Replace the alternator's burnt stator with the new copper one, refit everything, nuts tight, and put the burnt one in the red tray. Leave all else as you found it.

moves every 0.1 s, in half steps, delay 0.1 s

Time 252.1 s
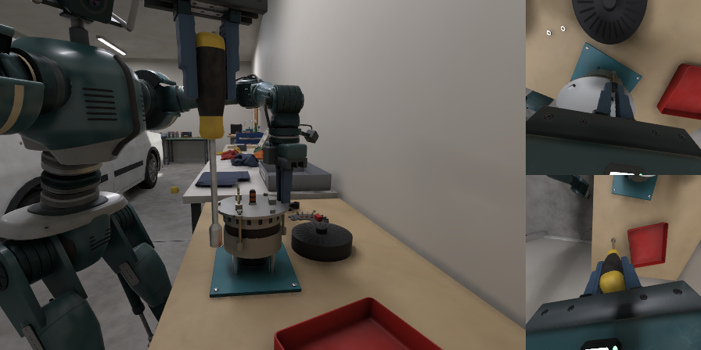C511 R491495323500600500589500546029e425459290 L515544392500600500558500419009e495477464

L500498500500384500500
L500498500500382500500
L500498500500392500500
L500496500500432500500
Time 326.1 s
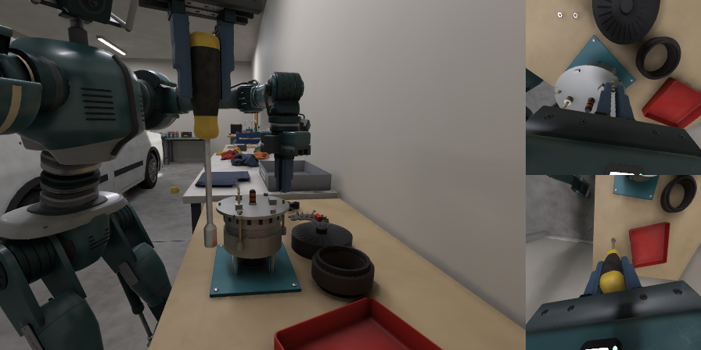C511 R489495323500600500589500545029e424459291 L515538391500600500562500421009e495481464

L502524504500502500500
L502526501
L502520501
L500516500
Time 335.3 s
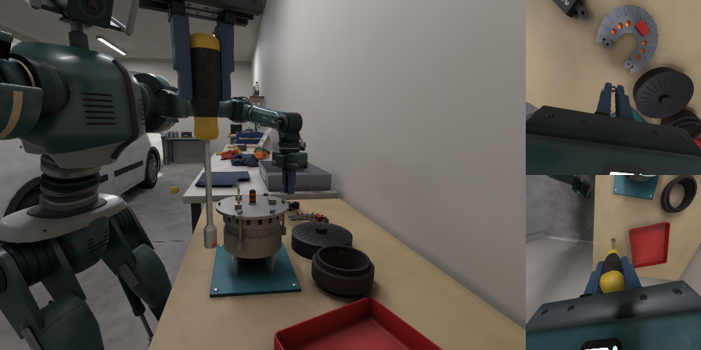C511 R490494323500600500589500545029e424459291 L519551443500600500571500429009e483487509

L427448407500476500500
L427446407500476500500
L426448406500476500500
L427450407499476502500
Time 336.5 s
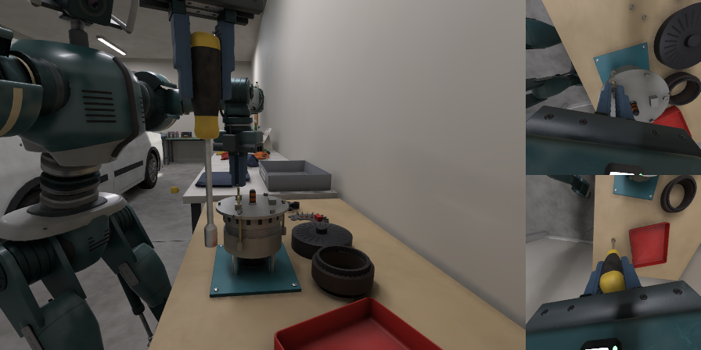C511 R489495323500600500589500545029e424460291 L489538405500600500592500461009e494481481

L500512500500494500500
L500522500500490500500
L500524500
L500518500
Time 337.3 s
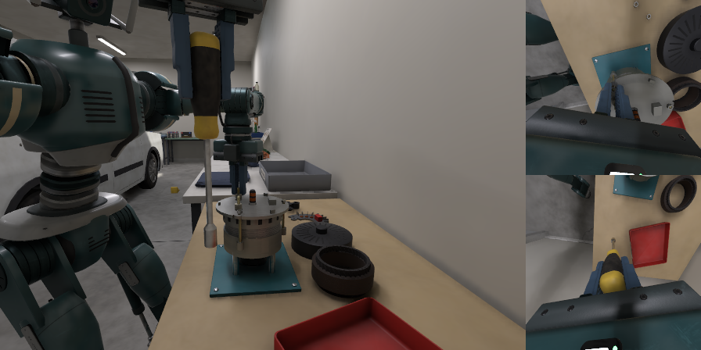C511 R489495323500600500589500545029e424460291 L489544405500600500594500465009e494484481

hold
L499504502500548500500
L499504502500596500500
L499504502502616501500
L499504502502618501500e500496497
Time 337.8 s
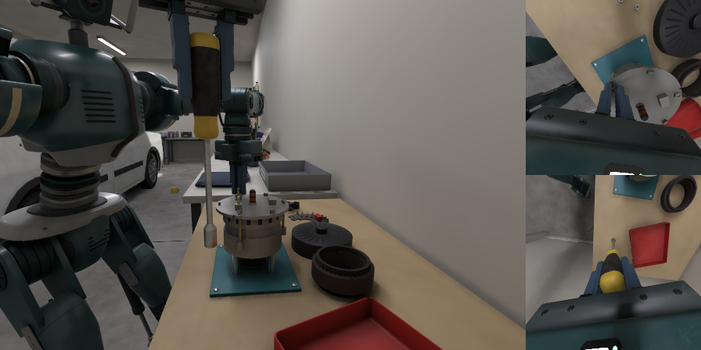C511 R489495323500600500589500545029e424460291 L489544405500600499570499428009e494484481

L499504502502620501500
L499504502500620500500
L499504502500620500500
L499504502502620501500
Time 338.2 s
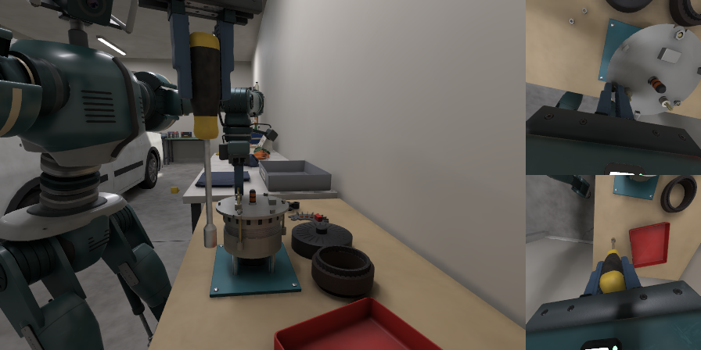C511 R489495323500600500589500545029e424460291 L489544405500600499479500402009e494484481

L499504502502620501500
L499504502502620501500e500496500
L499504502502620501500
L499504502502618501500
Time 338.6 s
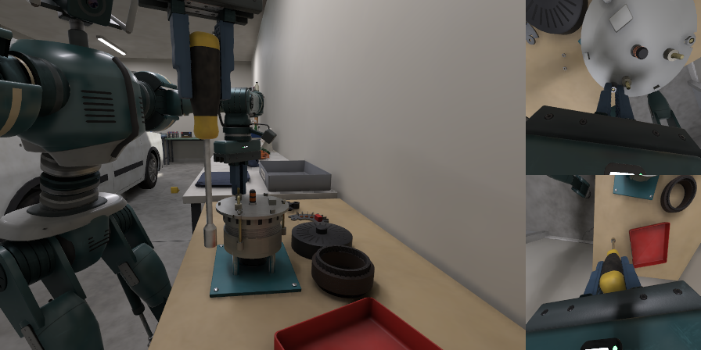C511 R489495323500600500589500545029e424460291 L489544405500600500417500444009e494483480

L499504502502618501500
L500504503502620501500
L500504503502620501500
L500504503502620501500e500498500
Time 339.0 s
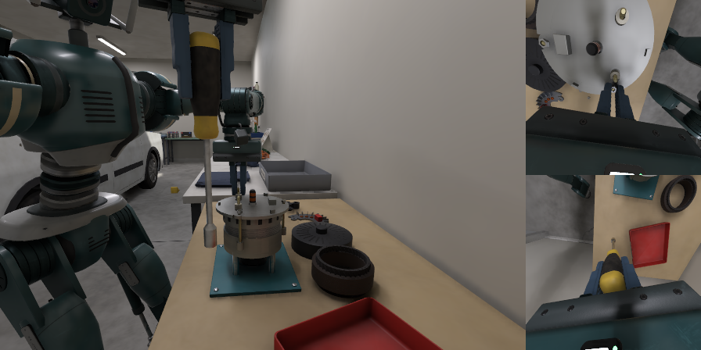C511 R489495323500600500589500545029e424460291 L489544405500600500404500527009e494484480

L500504503502620501500
L500504503502618501500
L500504503502618501500
L500504503502620501500
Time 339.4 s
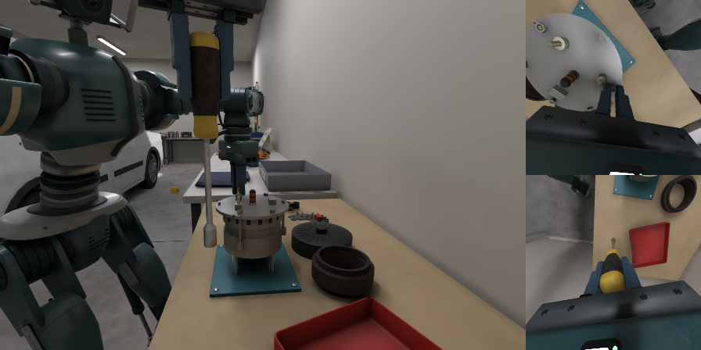C511 R489495323500600500589500545029e424459291 L489544405500600500459500591009e494484480

L500504503502620501500e500496500
L500504503502620501500
L500504503502618501500
L500504503502618501500
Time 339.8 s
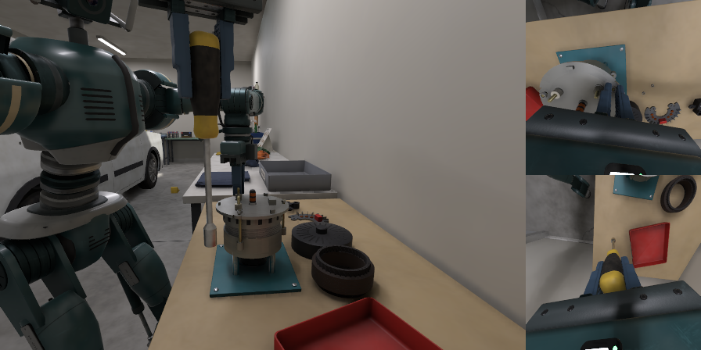C511 R489495323500600500589500545029e424459291 L489544405500600500553500585009e494483481

L500504503502620501500
L500504503500610500500
L499500502500572500500
L499496502
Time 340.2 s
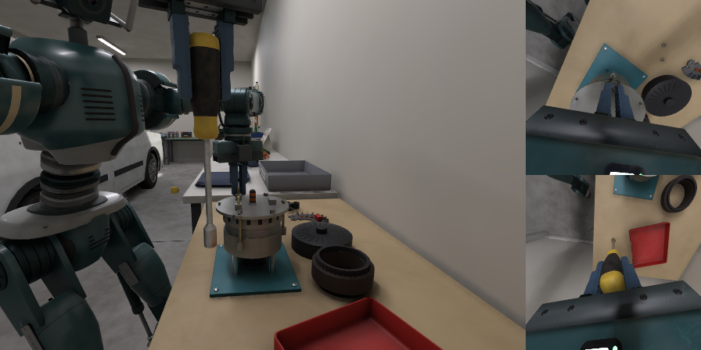C511 R489495323500600500589500545029e423459291 L489544405500600499596500528009e494483481

L499494502503506500500
hold
hold
L499500502500500500500
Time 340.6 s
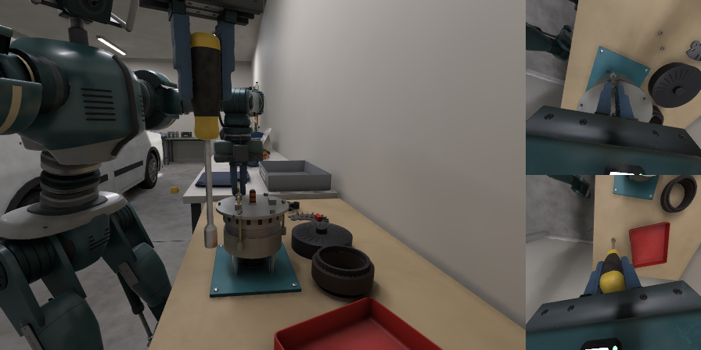C511 R490495323500600500589500545029e424459291 L489544405500600500597500526009e494483480

hold
hold
hold
L500500500500500500500
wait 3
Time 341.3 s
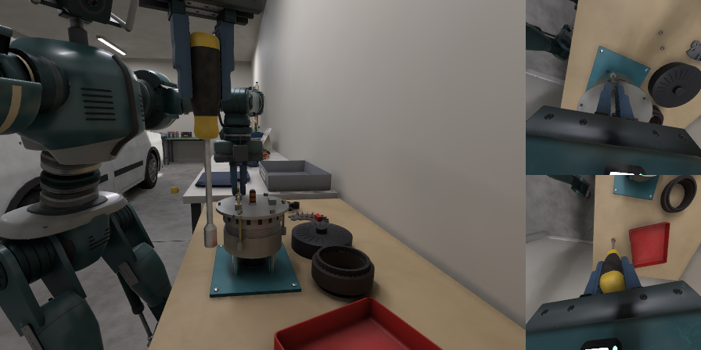C511 R489495323500600500589500545029e424459291 L489544405500600500597500526009e494483481

L500500500500500500510
L500500500500500500505
hold
hold
hold
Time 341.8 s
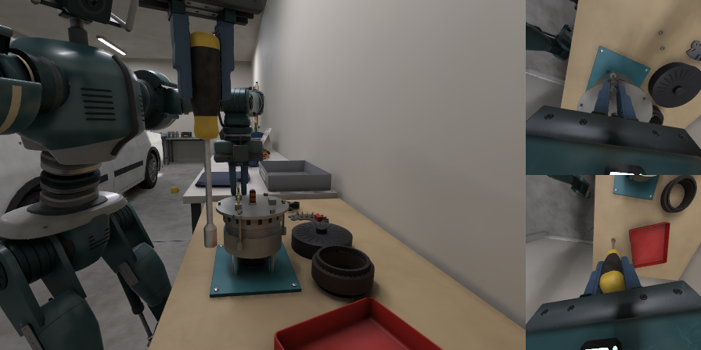C511 R489495323500600500589500545029e424459291 L489544405500600500597500526014e494483481

hold
L499470502
L502440504500498500524
L515420514500490500500
L531420529502480501500
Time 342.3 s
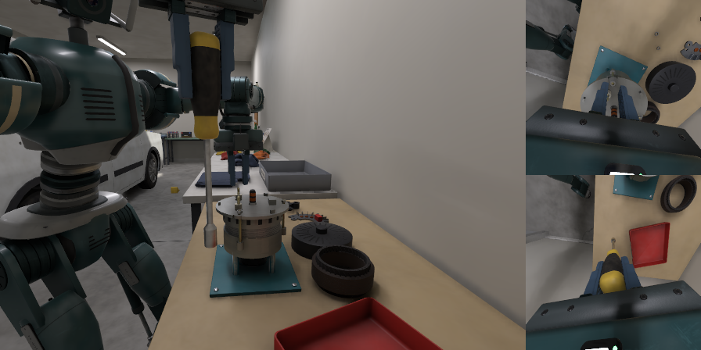C511 R489495323500600500589500545029e424459291 L491531407500600500595500530033e493478482

L555460549500462500500
R502498504500496500500 L575510567500444500500
R504496525500480500500 L586538578500436500500
R507494550500458500500 L586542578500438500500
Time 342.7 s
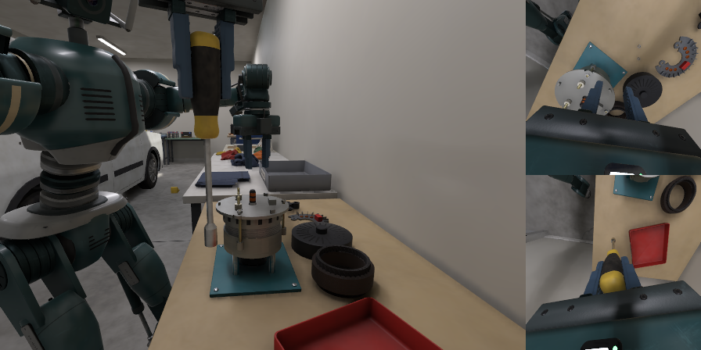C511 R490494325500600500586500551029e425459291 L505531419500600500579500561038e490478494

R509492577500432500500 L586540578500440500500
R514488598501414498500 L585540577500440500500e483510540
R517488610500404497500 L586542578501438498500
R517488610500402497500e557484553 L585540577501440498500
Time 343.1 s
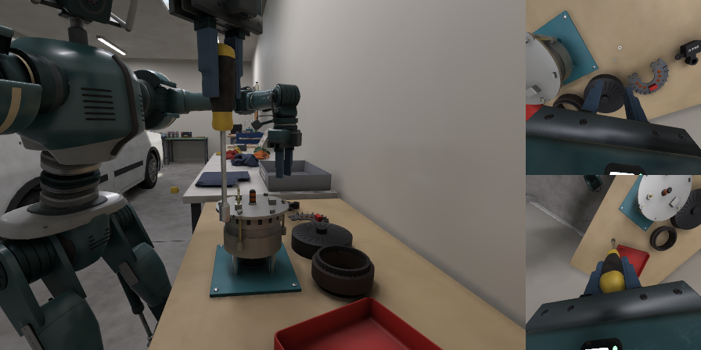C511 R492492345500600500543500590029e435457299 L524540436500600500544500590038e487481502

R516488612501400498500e559486562 L584540578501440498500
R516488608501402498500e557492563 L583538576500440497500
R512506590500408497500e549502555 L583538573501442498500
R510524560500422497500 L575534567500448500500
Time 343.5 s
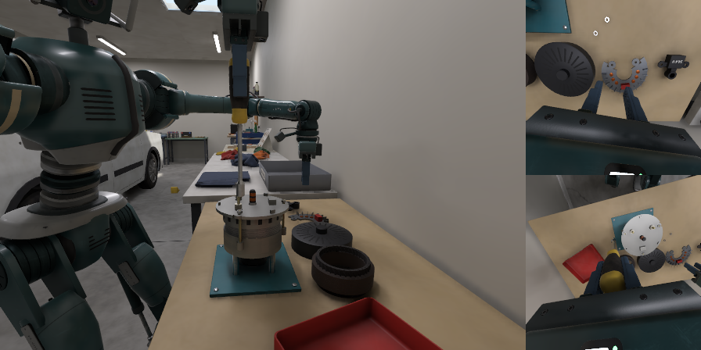C511 R496492369501600500466501594029e447455312 L544550455499600500496500600038e486485503

R503536530501438498500 L557528551500458500500
R500536510500456500500 L540518533500472497500
R500524500500478500500 L521508516500486497500
hold
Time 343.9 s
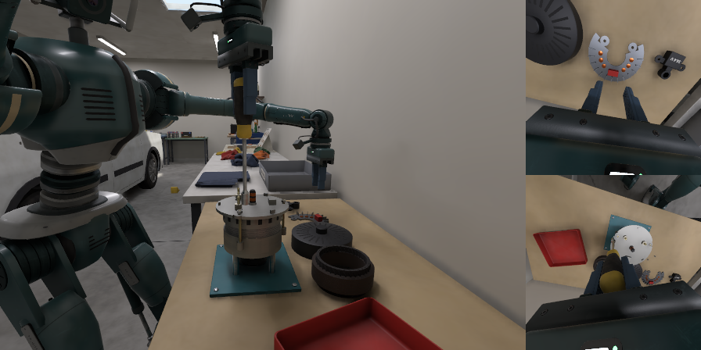C511 R496498371501600500442500581029e449460313 L551553461500600500478500597038e487488500

hold
R498498499500500500500
hold
hold
R489502512
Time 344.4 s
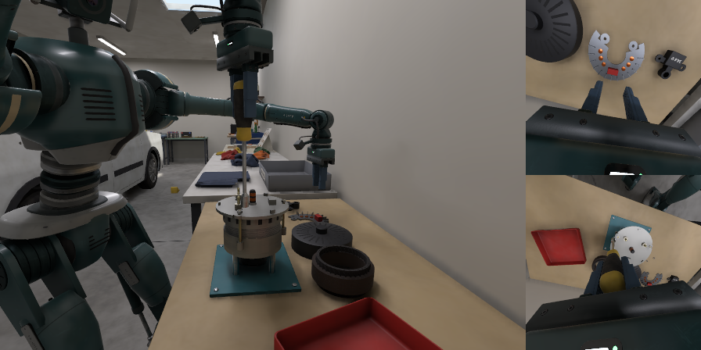C511 R496498371501600500442500581029e449460313 L551553461500600500478500598038e487488501

R480508523
R484512518
R495512506
R500514500
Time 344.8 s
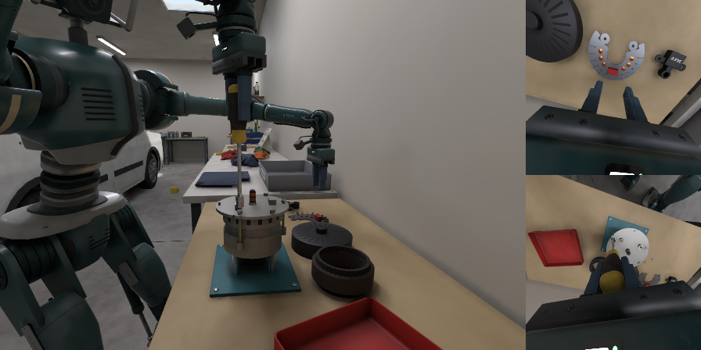C511 R493500374501600500442501581029e450460313 L551553461500600500478500598038e487488501

R500514500
R500508500
hold
hold
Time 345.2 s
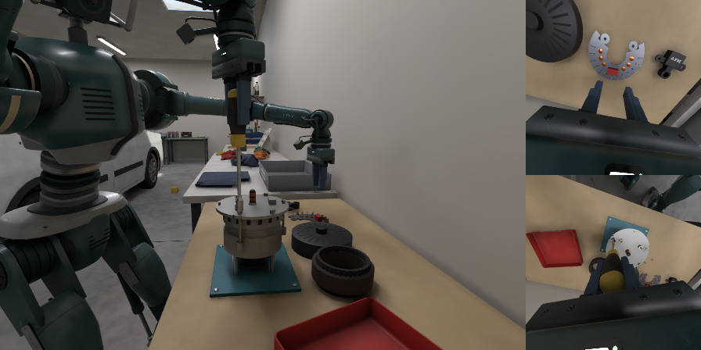C511 R493501374501600500442501581029e450461313 L551553461500600500478500598038e487488501

R501508498499548502500
R500508500499596502500e494486501
R500508497499614502500e491482498
R500508497499616502500e493482500
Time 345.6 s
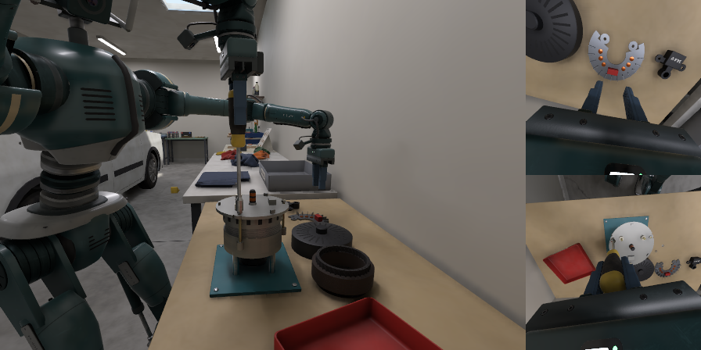C511 R493501374501600500503500600029e449458313 L551553461500600500478500598038e487488501

R500508497500620503500e493480502
R500508497499618502500
R498508499498616503500
R501508498499618504500
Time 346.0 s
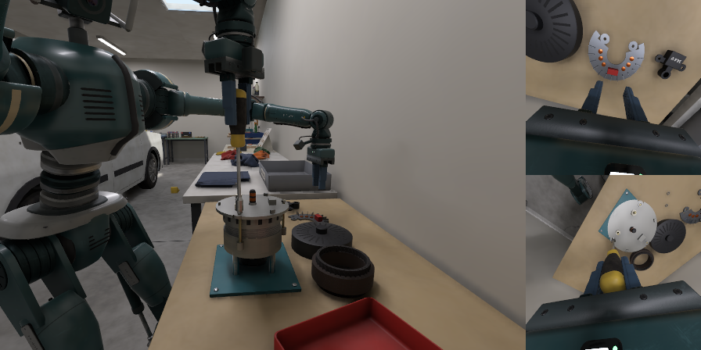C511 R493501374501600499578499563029e447454313 L551553461500600500478500598038e487488501

R500510497499620504500
R498510499499620504500e492478507
R498510499498616503500e491474508
R498510499499616504500e492478507
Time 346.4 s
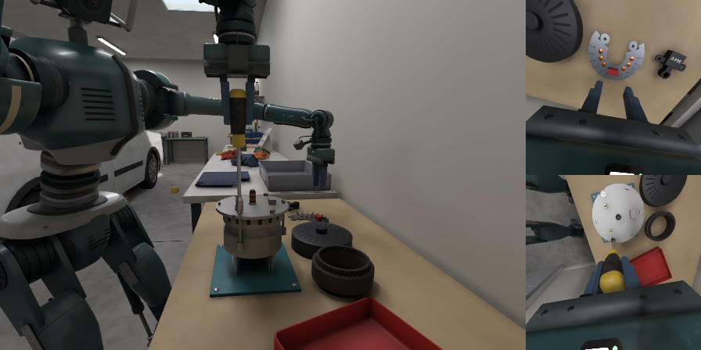C511 R493502374501600500600499492029e446449315 L551553461500600500478500598038e487488501

R498510499499618504500e492480507
R498510499499618504500e491478508
R498510499499618504500e491478508
R498510499499618504500e490476510
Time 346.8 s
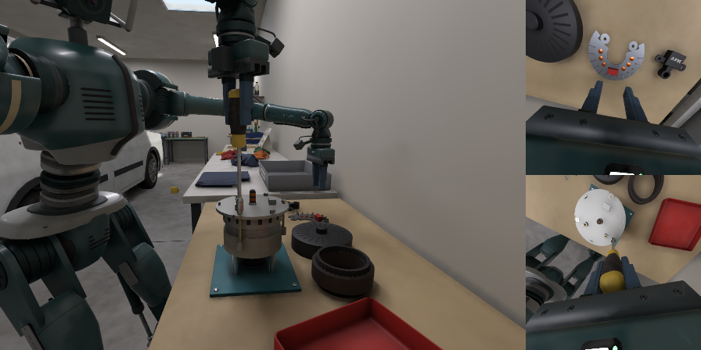C511 R493502374500600500558500419029e443444316 L551553461500600500478500598038e487488501

R498510499499618504500
R497510500499618504500
R497510500501616506500
R497510500502618504500
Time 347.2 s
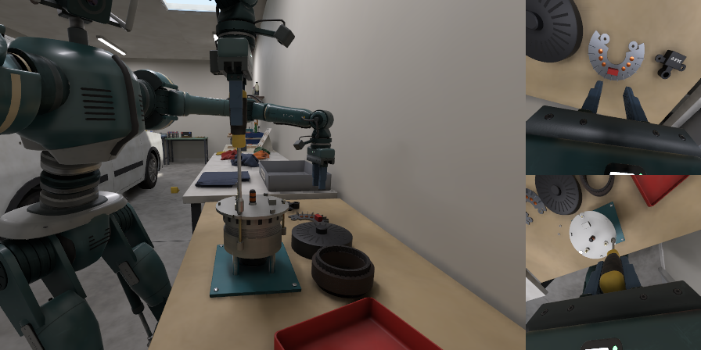C511 R493502374500600501466501406029e441439318 L551553461500600500478500598038e487488501

R499510502502618504500e487470520
R499510502502618504500
R499510502502616504500
R500510500500616503500
